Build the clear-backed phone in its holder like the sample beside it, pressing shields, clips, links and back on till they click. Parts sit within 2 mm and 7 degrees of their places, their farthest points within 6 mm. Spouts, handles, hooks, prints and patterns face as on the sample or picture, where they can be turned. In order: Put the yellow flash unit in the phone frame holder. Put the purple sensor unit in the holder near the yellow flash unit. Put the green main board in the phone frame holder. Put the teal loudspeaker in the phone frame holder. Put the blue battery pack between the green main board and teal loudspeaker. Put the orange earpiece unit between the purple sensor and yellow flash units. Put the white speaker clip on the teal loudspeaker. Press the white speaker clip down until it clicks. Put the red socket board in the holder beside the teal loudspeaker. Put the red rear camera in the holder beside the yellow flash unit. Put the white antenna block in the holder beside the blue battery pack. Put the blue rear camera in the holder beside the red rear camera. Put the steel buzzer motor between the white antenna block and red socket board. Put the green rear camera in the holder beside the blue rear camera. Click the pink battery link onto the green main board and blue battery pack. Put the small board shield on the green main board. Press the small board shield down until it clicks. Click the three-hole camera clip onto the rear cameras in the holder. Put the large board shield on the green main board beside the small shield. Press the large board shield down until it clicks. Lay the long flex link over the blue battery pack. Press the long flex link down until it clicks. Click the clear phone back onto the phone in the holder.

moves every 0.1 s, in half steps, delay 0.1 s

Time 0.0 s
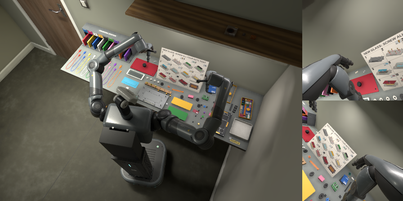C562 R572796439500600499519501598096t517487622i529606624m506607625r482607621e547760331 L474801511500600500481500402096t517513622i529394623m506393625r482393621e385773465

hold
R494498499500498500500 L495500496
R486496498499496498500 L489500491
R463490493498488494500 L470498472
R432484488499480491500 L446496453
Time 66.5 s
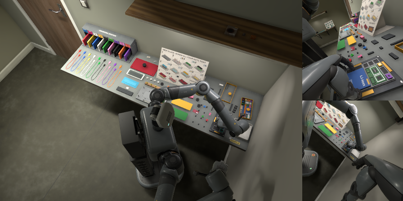C562 R560782290500597475550521584096t517487622i529606623m506607625r482607621e487772239 L603867392510597522594498465037t516491624i527420625m506457572r487460564e560789423

Lt501498500i500503500
Lt501494500i500506500m500500498r500499498
Lt501493500m500500497r500500497
Lt500493500i499507499m500500497r500500497
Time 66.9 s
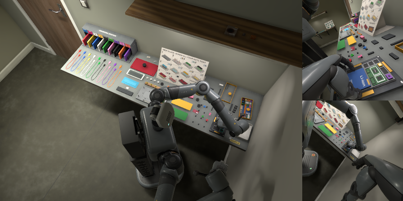C562 R560782290501597475550521584096t517487622i529606623m506607625r482607621e487772239 L603867392510597522594499465036t517491624i526421625m506456573r487459565e560789424

Lm500500497r500500497
Li499507499m500500497r500500497
Lm500500497r500500497
Lt501497500i500503500m500500499r500500499
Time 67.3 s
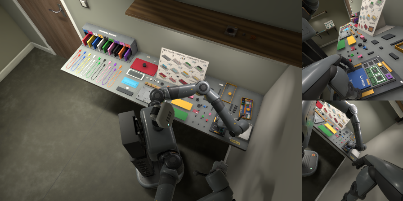C562 R560782290501597475550521584096t517487622i529606623m506607625r482607621e487772239 L603867392510597522594498465035t516490624i526422625m506456570r487460562e560789424

Lt501500500i500499500m500500502r500500502
Lt500501500
Lt500502500i500498500
Lt499502500i500497500
Lt500503500
Li500497500
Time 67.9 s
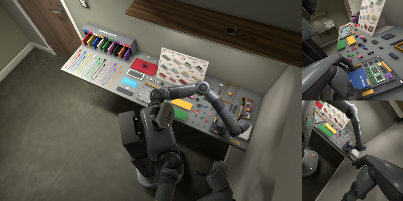C562 R560782290500597475550521584096t517487622i529606623m506607625r482607621e487772239 L603867392510597522594498465039t516493624i527420625m506456571r487460563e560789424

Lt501500500i500496500
Lt500498500
hold
Li500497500
hold
Li500497501
L500496500
L500484500500500500500
L501474502i500498500m500500501r500500501e498480501
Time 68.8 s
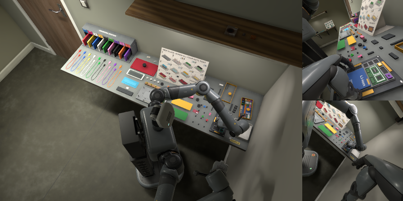C562 R560782290500597475550521584096t517487622i529606623m506607625r482607621e487772239 L603867392510597522594498465040t517492624i527416625m506456571r487460563e560789424

L500476500i500499500m500500502r500500502
L500484500i500500499m500500503r500500503
hold
Lm500500502
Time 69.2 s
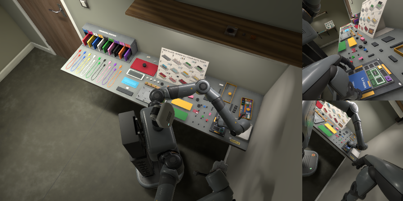C562 R560782290500597475550521584096t517487622i529606623m506607625r482607621e487773239 L603862392510597522594498465041t517492624i527414625m506456573r487460565e560785424

Lr500500501
hold
Lt500501500i500499501
Lt500505500i500494501
Lt500512500i501487501
Lt500516499i501486500
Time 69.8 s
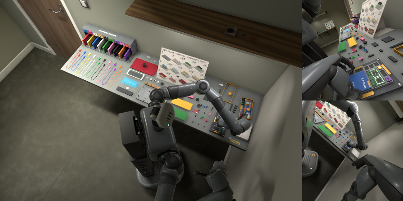C562 R561782290500597475550521584096t517487622i529606623m506607625r482607621e487773239 L603862392510597522594498465043t516494624i527412625m506456575r487460567e560785424

Lt500515498i501487498
hold
Lt501504499
hold
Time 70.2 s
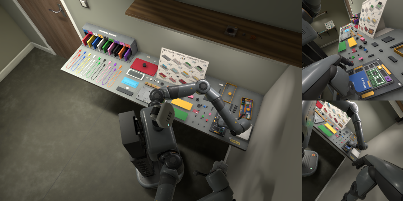C562 R561782290500597475550521584096t517487622i529606623m506607625r482607621e487773239 L603862392510597522594498465069t516511622i529397624m506456575r487460567e560785424

hold
L498488501500496500500t500495501i500506501
L498476501501490502500t500490502i499512501e500478493
L500470503505476506500t500490501e500478480
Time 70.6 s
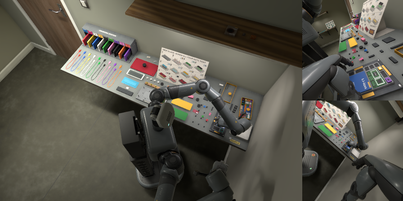C562 R561782290500597475550521584096t517487622i529606623m506607625r482607621e487773239 L603861392509597522595499467065t517510623i528400626m506456575r487460567e560785424

L498472504505460511500t499489500i499508499e504494478
L497478507505448514500t500489494i500507493e502510486
L499480508505442514500t500488489i499510488e503518493
L497482512503440515500t500488485i499511485e501516502
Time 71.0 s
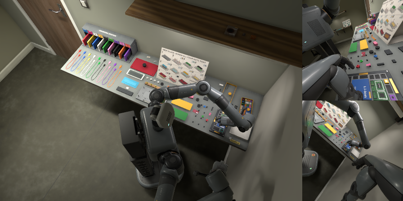C562 R561782290500597475550521584096t517487622i529606623m506607625r482607621e487773239 L602855393494596526600507498043t517494621i527414622m506456575r487460567e560783421

L495482514500440517500t500490489i499510490
L495480514499440516500t500490494i499510495
L493482515496440515500t500492498i499506499
L493484517496442515500i500504499m500500499r500500499
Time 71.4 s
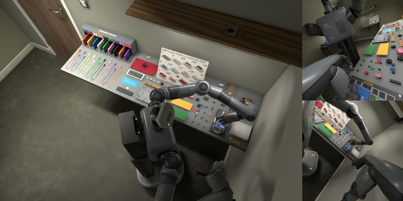C562 R561782290500597475550521584096t517487622i529606623m506607625r482607621e487772239 L600851396472594519589518542022t517481608i526428609m506456575r487460567e560786423

L490484520495442514500t500500499i500502500m500500501r500500501
L489484518491442511500t500499500i500502500m500500501r500500501e475506585
L487486519490444510500t500499500i500502500e466518596
L486486522491446509500t501500500i500502499m500500499r500500499e454526600
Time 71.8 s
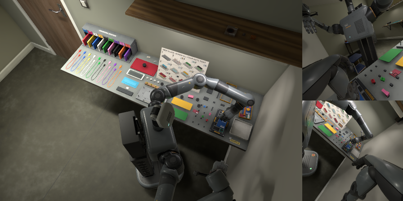C562 R561782290500597476550521584096t517487622i529606623m506607625r482607621e487772239 L598847399459591499561529574018t517478607i526431609m506456575r487460567e556787437

L484486522490448507500t501495498i500507497m500500497r500500497e446524599
L482486523489448505500t500499500i500501500m500500499r500500499e434524597
L479488525489450505500t500496499i500503499m500500499r500500499e425526591
L476490525490452503500t499501501i500496502m500500502r500500501e422524579
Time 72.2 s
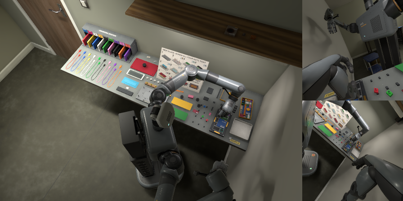C562 R561782290500597475550521584096t517487622i529606623m506607625r482607621e487772239 L594844403460588476527536589013t518475607i526435608m506456574r487460566e545792458

L476490525491452501500m500500501r500500501e412520576
Re500500500 L474490526492454499500e408522567
L473492527492458499500i500499500e403522558
L470494530493460497500e404512548
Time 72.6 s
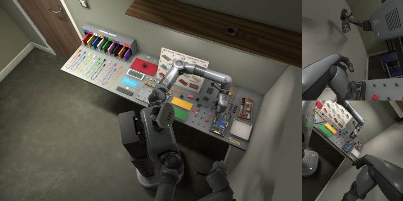C562 R561782290500597475550521584096t517487622i529606623m506607625r482607621e488773239 L589842407471586458495542591015t517475607i526432609m506456575r487460566e526797474

L468498531495460496500e407500538
L468496531495462496500e405490532
L466496532498464497500e406482524
L465498533499468496500e410472516
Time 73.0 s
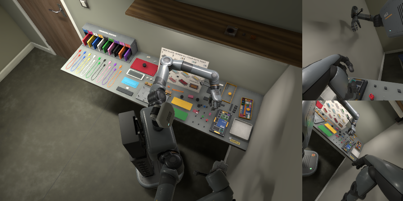C562 R561782290500597475550521584096t517487622i529606623m506607625r482607621e487772239 L583841414487585449471546584015t517475607i526432609m506456575r487460566e505798483

L461500535499470496500e413460509
L459502535502470496500e417444501
L460502534505472496500e428436493
L470502527503480498500e444452491
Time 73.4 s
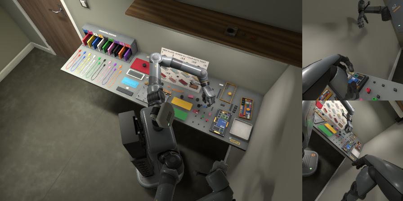C562 R561782290500597475550521584096t517487622i529606623m506607625r482607621e487772239 L575841421502586449453546575015t517475607i526432609m506456575r487460566e486789485

L479502518502488499500e465480493
L483504515502492499500e469492495
L483504515502492499500e469496495
L482502516502492499500e466498495
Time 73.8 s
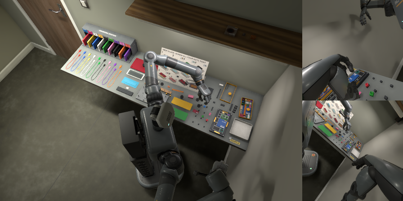C562 R561782290500597475550521584096t517487622i529606623m506607625r482607621e487772239 L571842425508587451447545571015t517475607i526432609m506456575r487460566e477782483

L479502515503492500500e464502494
L476504518504490499500e452518495
L476504522504490499500e440536496
L476502525506488498500e440540492
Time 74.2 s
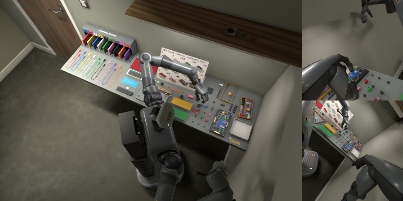C562 R561782290500597475550521584096t517487622i529606623m506607625r482607621e487772239 L566842429512588454442544569015t517475607i526432609m506456575r487460566e468783482

L466504532508486497500e427550484
L457508539509484499500e414562476
L450508544512484499500e413562465
L448510548513486501500e419550460
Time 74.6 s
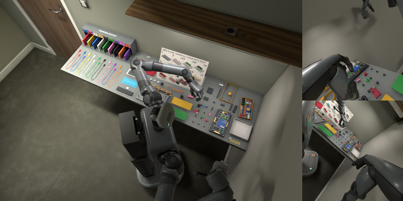C562 R561782290500597475550521584096t517487622i529606623m506607625r482607621e487773239 L559844437518590461435541564015t517475607i526432609m506456575r487460566e452794479

L448512548514488502500e428548456
L448514548516488501500e439552450
L446514549516490501500e444554447
L445514550516492501500e453554445
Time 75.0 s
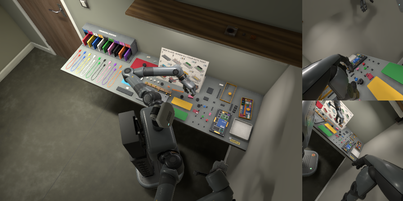C562 R561782290500597475550521584096t517487622i529606623m506607625r482607621e487772239 L547846448521594473429534561015t517475607i526432609m506456575r487460566e436806468

L444516553517492503500e459554443
L444518553518492504500e469554443
L444518553518494504500e474546447
L443518554518496504500e479540451
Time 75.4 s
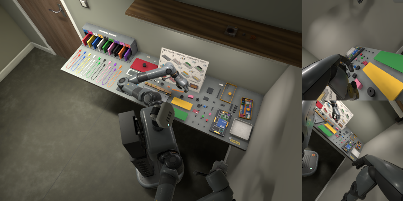C562 R560782290500597475550521584096t517487622i529606623m506607625r482607621e487772239 L535850460521597486424525560015t517475607i526432609m506456575r487460566e427818456

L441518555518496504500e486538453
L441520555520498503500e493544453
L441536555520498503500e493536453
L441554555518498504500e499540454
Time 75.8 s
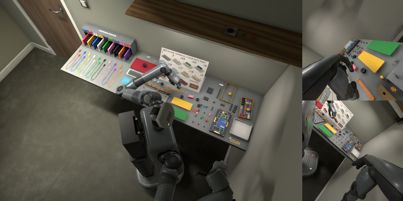C562 R560782290500597475550521584096t517487622i529606623m506607625r482607621e487772239 L522855472519598500422515561015t517475607i526432609m506456575r487460566e423827444

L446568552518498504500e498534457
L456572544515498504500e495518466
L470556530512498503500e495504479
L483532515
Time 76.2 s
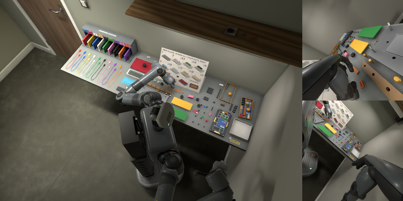C562 R560782290500597475550521584096t517487622i529606623m506607625r482607621e487773239 L511869483516598512420506560015t517475607i526432609m506456575r487460566e422833435

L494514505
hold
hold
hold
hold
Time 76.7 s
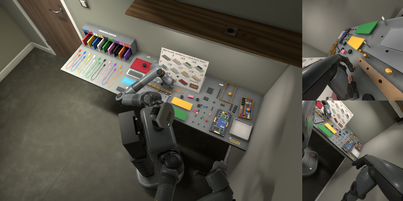C562 R560782290500597475550521584096t517487622i529606623m506607625r482607621e487773239 L509872484516598514420505560015t517475607i526432609m506456575r487460566e422833434

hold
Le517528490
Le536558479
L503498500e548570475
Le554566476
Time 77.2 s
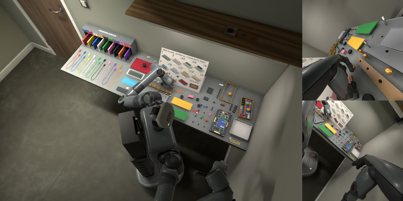C562 R560782290500597475550521584096t517487622i529606623m506607625r482607621e487772239 L509872484516598514420505560015t517475607i526432609m506456575r487460566e425839431

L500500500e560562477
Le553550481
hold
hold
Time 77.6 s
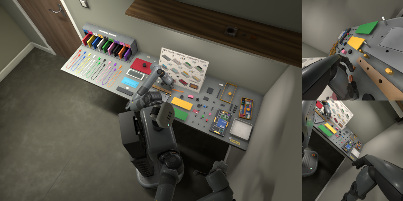C562 R561782290500597475550521584096t517487622i529606623m506607625r482607621e487772239 L509872484516598514420505560015t517475607i526432609m506456575r487460566e437852426

hold
L499486498501504502500t500501500e487486512
L499474496500510503500e471470528
L498470487498526504500e461450545
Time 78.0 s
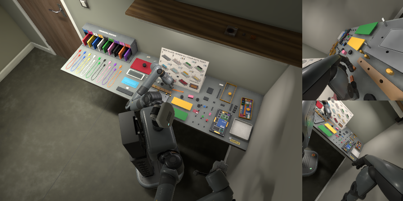C562 R561782290500597475550521584096t517487622i529606623m506607625r482607621e487772239 L509870484516598514422504562016t517476607i526432609m506456575r487460566e437852427

L496476481496540505500e466446555
L494488475495552506500e471440563
L494496472496560508500e477434566
L496498474496562508500e489436567
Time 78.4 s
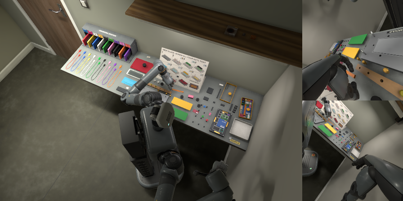C562 R560782290501597475550521584096t517487622i529606623m506607625r482607621e487773239 L508866479515599506445503583016t517476607i526432609m506456575r487460566e430841438

L496500474497564510500e499436567
L495500476498564511500e509436567
L498500480500564510500e515426568
L498500484501562509500e523434562
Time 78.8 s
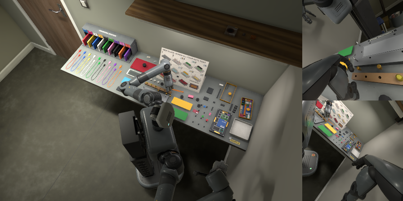C562 R560782290500597475550521584096t517487622i529606623m506607625r482607621e487772239 L507866473509600499490501599016t517476607i526432609m506456575r487460566e429827453

L499500486501562509500e529432560
L502498489501564509500e538442556
L504498495504564509500e546440553
L506500498506562508500e547438548
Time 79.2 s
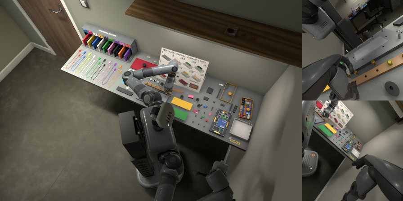C562 R560782290501597475550521584096t517487622i529606623m506607625r482607621e487772239 L507866470502600498537501593016t517476607i526432609m506456575r487460566e435812466

L506500501507564507500
L506500505506564505500
L510498510508562504500e546450529
L511498515508562504500e549434526
